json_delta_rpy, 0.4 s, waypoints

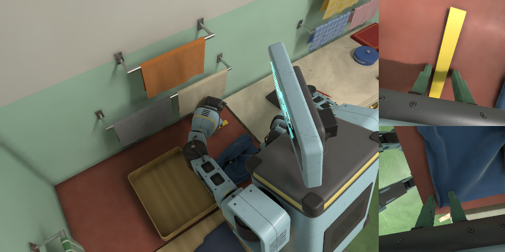R 228 -103 33, -1 1 -100, 100 -10 -1, 26. L 548 -33 20, -1 -1 -100, -100 8 1, 39. Base. Camera -16 511 1220, 45 -32 -83, -61 -79 -3

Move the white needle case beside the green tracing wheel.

{"right": {"position": {"x": 13.7, "y": -1.5, "z": 51.0}, "rotation": {"roll": -0.1, "pitch": 0.0, "yaw": 0.0}, "grip": 0.28}, "left": {"position": {"x": -34.6, "y": 33.3, "z": 65.7}}, "base": {"forward": 0.2, "left": 0.1, "turn_left": 0.0}}
